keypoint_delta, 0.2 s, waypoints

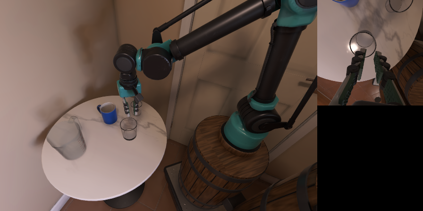R -88 503 465, 0 100 1, 94 -1 35, 20. Camera 1391, 5 70 71, 100 -6 0

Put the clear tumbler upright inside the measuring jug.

R473524493498500498498500498
